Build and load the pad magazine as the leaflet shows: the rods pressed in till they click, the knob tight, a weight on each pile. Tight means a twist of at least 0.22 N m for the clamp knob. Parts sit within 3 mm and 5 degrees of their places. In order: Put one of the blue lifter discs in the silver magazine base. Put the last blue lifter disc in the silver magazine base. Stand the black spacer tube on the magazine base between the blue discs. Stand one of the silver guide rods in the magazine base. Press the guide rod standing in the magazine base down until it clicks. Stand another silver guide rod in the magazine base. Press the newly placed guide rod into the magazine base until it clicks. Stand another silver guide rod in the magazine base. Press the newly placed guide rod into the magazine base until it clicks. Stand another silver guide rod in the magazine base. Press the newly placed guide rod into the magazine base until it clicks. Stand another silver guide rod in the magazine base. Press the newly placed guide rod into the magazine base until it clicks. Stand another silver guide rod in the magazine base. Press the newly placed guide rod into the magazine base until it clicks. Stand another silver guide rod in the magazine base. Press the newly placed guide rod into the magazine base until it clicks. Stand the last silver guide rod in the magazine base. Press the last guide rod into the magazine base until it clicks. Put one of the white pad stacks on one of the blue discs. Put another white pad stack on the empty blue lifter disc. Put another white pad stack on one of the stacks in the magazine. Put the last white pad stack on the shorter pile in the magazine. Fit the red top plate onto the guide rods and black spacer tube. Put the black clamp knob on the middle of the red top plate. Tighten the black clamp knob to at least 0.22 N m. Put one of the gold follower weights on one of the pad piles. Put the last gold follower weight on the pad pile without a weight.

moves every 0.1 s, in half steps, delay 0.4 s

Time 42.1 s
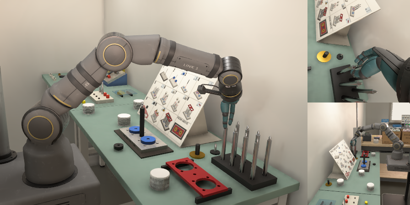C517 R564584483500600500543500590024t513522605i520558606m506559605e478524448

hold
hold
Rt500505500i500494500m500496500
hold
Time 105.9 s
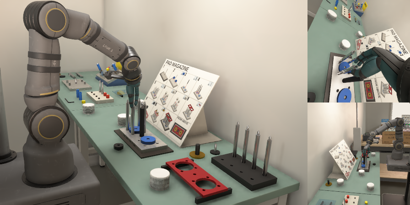C517 R485583531500600500518500598019t513523604i520555606m505555605e436505451

Rt500504500i500494499m500495499
Rt500504500m500495500
Rt500503499m500498499
Rt501507497i499498499m500497498
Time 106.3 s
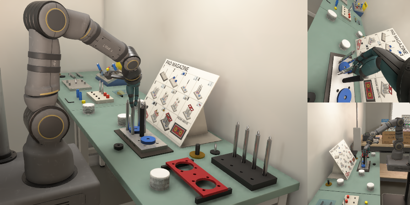C517 R485583531500600500518500598007t513529604i520548606m505549606e436505451

R502502499t501508497m500496497
R502506499
R502510499i500497499m500494497
R502516499
R502522499t500509497
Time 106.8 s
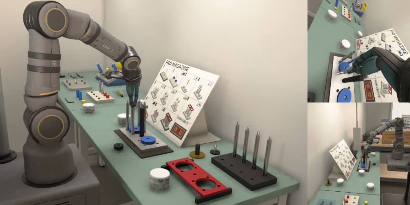C517 R485583531500600500518500598001t513531604i520543605m505547606e436505451

R502524499t500510497m499494498
R502526499t500511497i498496499
R501526497
R501524497
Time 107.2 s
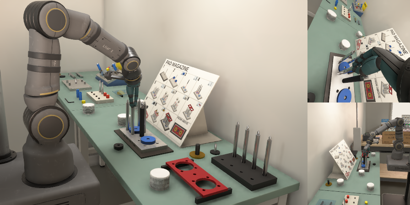C517 R485584531501600501518499598000t514531604i520541605m506546605e436505451

R502514499
R502504499
R502496499
R502492499
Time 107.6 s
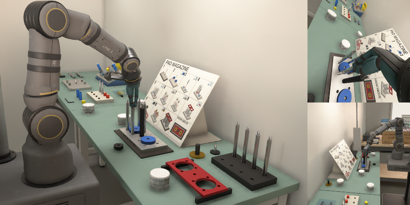C517 R485584531501600501518499598000t513532604i520541605m505546605e437505451

R502490499
Rt500508497
Rt500506498m500494497
Rt500508497
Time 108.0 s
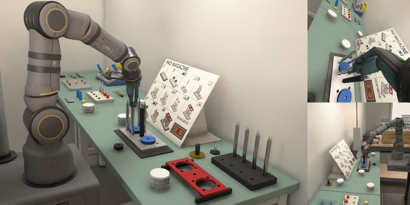C517 R485584531500600500518500598000t513532604i520542605m505547606e436505451

Rt501509496m500493496
Rt501510496
Rt500505498i500498499m500496498
Rt499500500i500501500m499500500
Rt500499500m500501500
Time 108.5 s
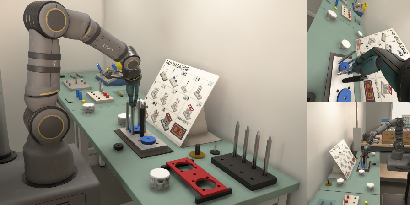C517 R485583531500600500518500598000t513532604i519541605m506547606e436505451

Rt500498500i500502500m500502500
R504490498t500498500i500502500m500504500
R504472498t500497500i500503500m500504500
R518458490500508500500t500492500i500513500m500508500
R545454478500518500500t500491500i500514500m500508499
R578464463500530500500t500494500
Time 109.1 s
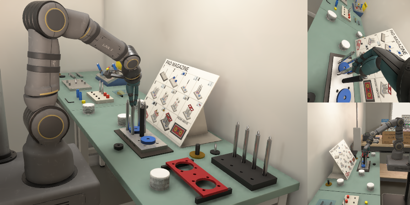C517 R485582531500600500518500598002t513530604i520543605m505548606e436505450

R603478451500536500500
R618488445500538500500
R623494442500538500500
R625496441500538500500
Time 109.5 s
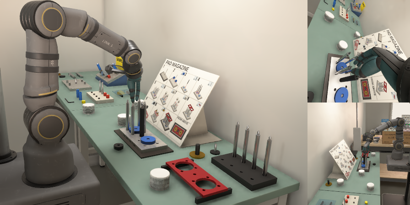C517 R487577530501600500522500598017t513524604i520552605m505555606e434505449

R625496441500538500500
R625496441500540500500
R625496441499540498500
R625496441499538498500
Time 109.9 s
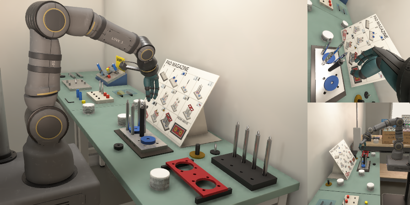C517 R505574522500600500541500591024t513521604i520558605m505558605e438505450

R625496441499538498500
R625496441500538500500
R623498442500538500500
R623498442500538500500
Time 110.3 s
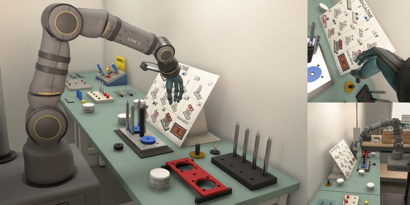C517 R525574513500600500560500580024t513521604i520558605m505558605e446507452

R625496441499540498500
R623498442499540498500
R620500444501538497500
R600512453501534497500
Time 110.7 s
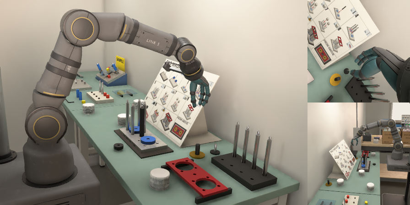C517 R545573503499600500576501565024t513521604i520558605m505558605e457510454

R571526466501530497500
R538532482499522498500
R517522493
hold
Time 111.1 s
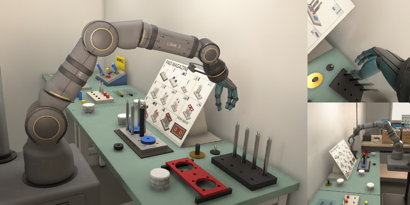C517 R566573494499600500588501547024t513521604i520558605m505558605e469517457

hold
hold
R500500500
hold
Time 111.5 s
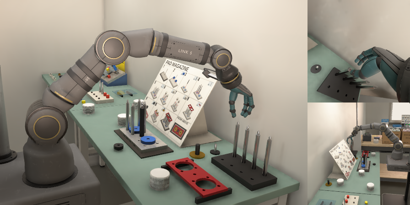C517 R575577489500600500594500534024t513521604i520558605m505558605e475522459

hold
R498502501
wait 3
R501512497
R501526497
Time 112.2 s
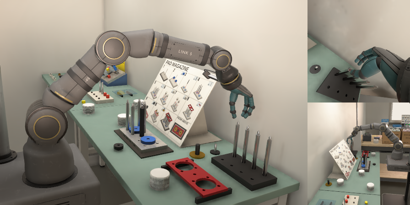C517 R575577489500600500594500534024t513521604i520558605m505558605e475523460

R501542497
R499548498
R499548498
R499542498
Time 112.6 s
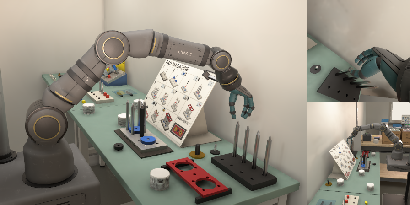C517 R575578489500600500594500534024t513521604i520558605m505558605e475522460

R500528500
R500516500
hold
hold
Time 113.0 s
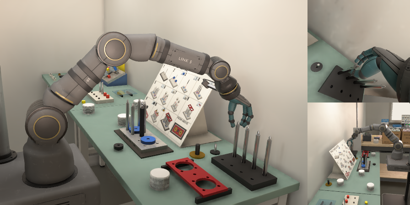C517 R575586489500600500594500534024t513521604i520558605m505558605e476523460

hold
Rt500503500i500498500m500498500
Rt500505500i500496500m500495500
Ri500496500
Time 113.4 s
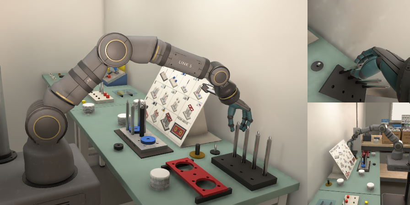C517 R574589489500600500594500534024t513521604i520558605m505558605e477524460

Rt500504500i500496500m500495500
Rt500504500i500496500m500495500
Ri500496500m500495500
Rt499504500i500495500m500495500
Rt499504500i500495500m500495500
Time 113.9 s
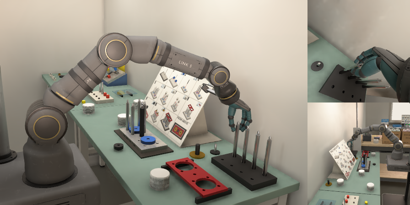C517 R574589489500600500594500534016t513525604i520554605m505554605e477524460

Rt500499500i500495500m500499500
Rt500502499i500499499m500499499
Rt501507498i500499499m500498498
Rm500498499
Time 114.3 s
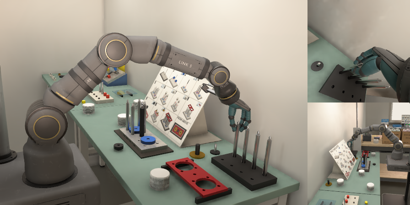C517 R574589489500600500594500534008t513528605i520550605m505549606e477524460

Rt500506499
Rt500504499
hold
hold
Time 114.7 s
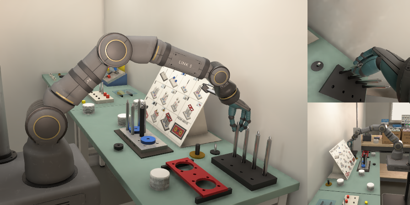C517 R574589489500600500594500534007t513529604i520549605m505548605e477524460

R500486500
R500472500
R502452499
R496438500m500497499
R471434513502500499500t500505499i499497500
R438442529t500506498i499497499
R406460544
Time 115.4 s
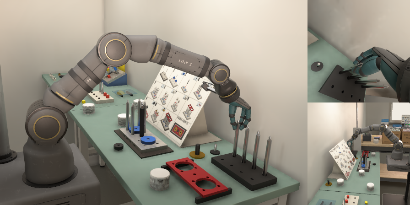C517 R574586489500600500594500534007t513529605i520549605m505548605e476524460

R387478552
R378492557500500500500
R376498560
R373500560500500500500
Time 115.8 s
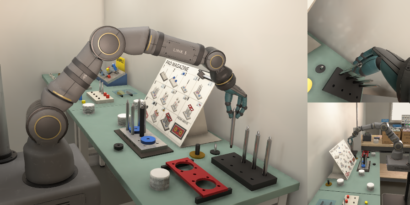C517 R569577492501600500594499534007t513529605i520549606m506548606e472520460

R373500560
R373500560500500500500
R376500560
R376500560
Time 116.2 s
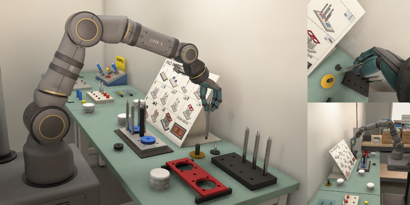C517 R549575502501600501594498533007t513529604i520549605m506548606e457511459

R376500560500500500500
R375502559
R385506556
R411520541
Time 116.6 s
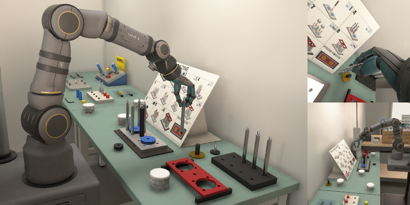C517 R529575512502600501594498533007t513529604i520549605m506548606e445507456

R442532527
R473530513
hold
R498506501
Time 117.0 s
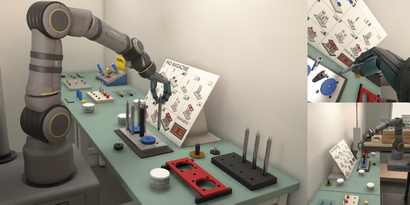C517 R509576521503600501594497533007t513529604i520549605m506548606e438505451

hold
hold
hold
Rm499496498
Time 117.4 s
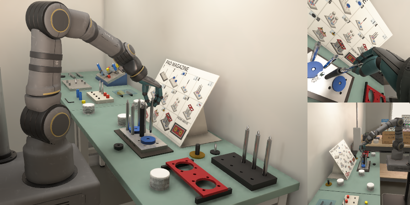C517 R503580524502600501594498533007t513529604i520549605m506548606e437505452

R504498498
hold
hold
hold
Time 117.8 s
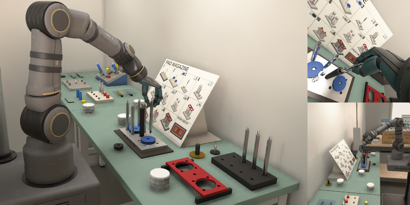C517 R503581524502600501594498533007t513529604i520549605m506548606e437505452

R504504498
R504510498
R504516498
R504518498
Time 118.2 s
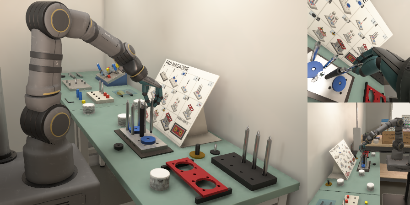C517 R503581524502600501594498533006t513529604i520549605m505547605e437506452

R502518499502500499500
R502518499
R502516499
R502514499
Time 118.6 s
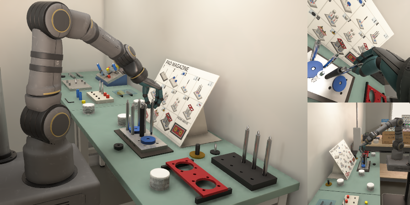C517 R504582524502600500594498533006t513529604i520549605m505547605e438506452

R502516499
R502518499
R502516499
hold
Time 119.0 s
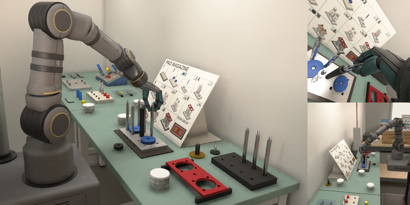C517 R504585524503600501594497533006t513529604i520549605m505547605e438506453

hold
hold
Rt500504499m500498499
R502500499500502500500t500501500i500499500m500499500
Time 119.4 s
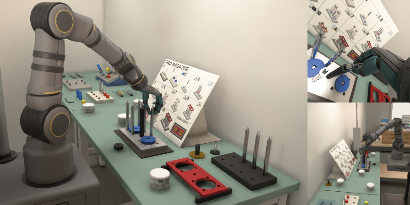C517 R504588524502600501594497533006t513529604i520549605m505547605e439506454

Rt500499500i500501500m500501500
R502498499500500500500t500499500i500502500m500502500
R500490500498498501500t500498500i500502500m500502500
R499480498499498503500t500498500i500503500m500503500
R499470498497498504500t500496500i500504500m500505500
R501470497497500504500m500505500
R501478497497500504500
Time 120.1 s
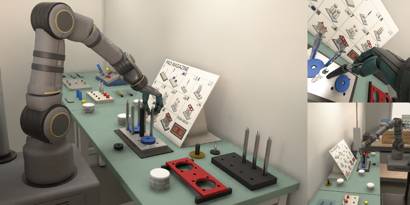C517 R504588524503600501594497533009t513528605i520550605m505549605e439506455

hold
Ri500501500
hold
Rm501500500
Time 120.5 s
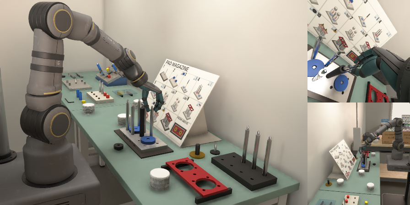C517 R503585523501600500594499534016t513525605i520554605m505553605e438506453

hold
Rt500505500i500495500m500495500
Rm500495500
Rt500505500i500495500m500495500
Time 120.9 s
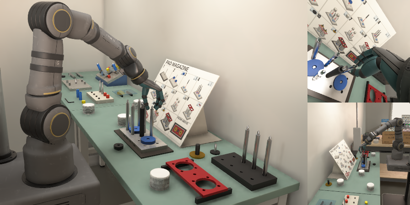C517 R503583523500600499594500534019t513524605i520555605m505555605e438506453

Rt500505500i500494500m500495500
Rt500505500i500495500m500495500
Rt500505500i500494500m500495500
Rt500505500i500494500m500494500
Rt500503499i499498499m500498499
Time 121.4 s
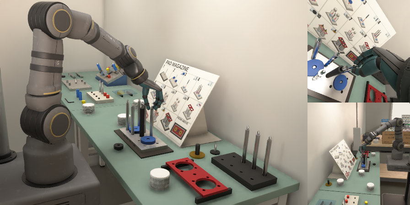C517 R503583523500600499594500534010t513528605i520551605m505550605e438506453

Rt500508497i499498498m500497497
Rt501512495i498497497m499495496
R502502499t501510496i499498498m499495497
R502508499t501507498i499498499
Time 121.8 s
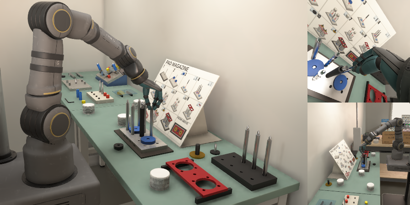C517 R503583523500600499594500534002t513531605i521545606m506546606e438506453

R500514500t501506498
R500518500
R500522500t501508497i500497499
R502526499t501510497
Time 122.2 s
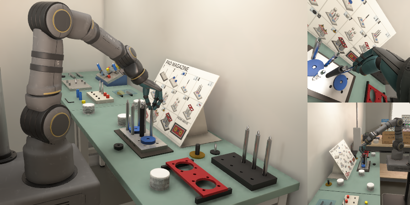C517 R503583523500600499594500534001t513533604i520545605m505547606e438506453

R502526499
Ri499497499
R501520497t501510496
R501508497
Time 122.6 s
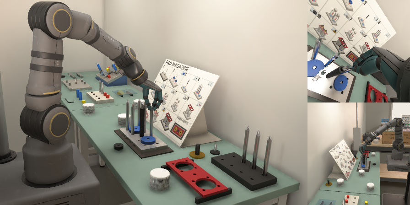C517 R503584524501600500594499534000t513532604i520544605m505546605e438506453

R501498497
R502492499
R502490499
Rt500508498
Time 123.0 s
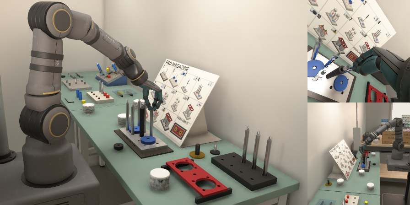C517 R503584524501600501594499534000t513532604i520544605m505546605e438506454

Rt500506498i499497499m500496498
Rt501508497i499496498m500495497
Rt501509497
hold
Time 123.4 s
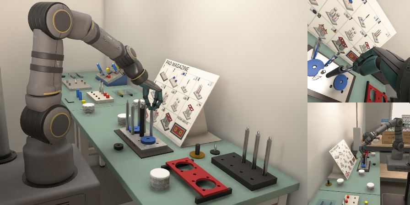C517 R503583523500600499594500534000t513533604i520545605m505546605e438506453

Rt501509497
Rt500504498i500501499m500502500
R502496499500502500500t500495500i501508501m501509502
Rt500489501i502512501m501514502
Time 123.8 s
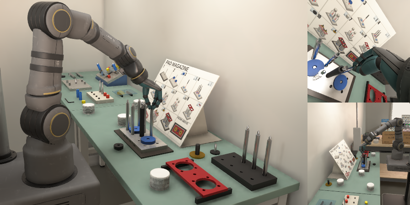C517 R503583523500600499594500534000t513533604i520544605m505543603e438506453

R502494499500500500500t500488501i500512501m501513502
R502482499
R507464496t500496500i499503500m500503500
R532454483500504500500
R561458465500508500500
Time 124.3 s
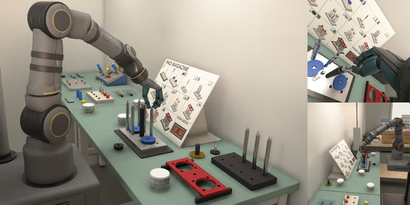C517 R503582523500600499594500533013t513527604i521553605m506553605e438506453

R590472447500510500500
R607484438500510500500
R616492433500510500500
R619494431500510500500
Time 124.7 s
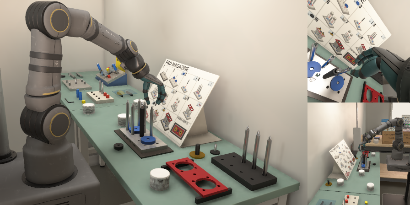C517 R506577522500600499595500533024t513521605i520558605m506558605e437505451

R621496430500510500500
R621496430502510499500
R621496430502512499500
R621496430502512499500
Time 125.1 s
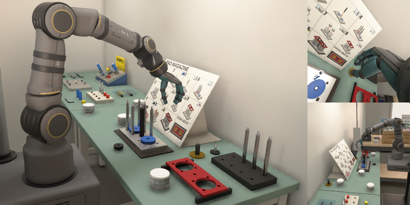C517 R522574512500600499596500527024t513521605i520557605m506558605e440506453

R619496431500512500500
R619496431499510498500
R619496429499510498500
R619496429501510497500
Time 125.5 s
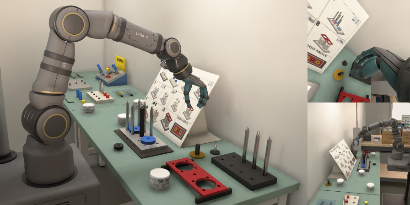C517 R542574501500600500598500521024t513521605i520557605m506558605e448508457

R616498433502512499500
R609504437502510499500
R584518450502510499500
R554532466499508498500
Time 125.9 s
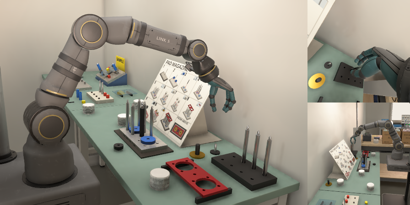C517 R561573490499600499599501515024t513521605i520557605m506558605e460513460

R525528484
R511518494
hold
hold
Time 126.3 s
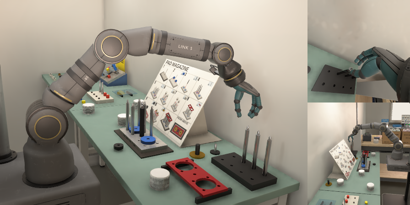C517 R578574480499600500600501510024t513521605i520557605m506558605e475522460

hold
hold
hold
hold
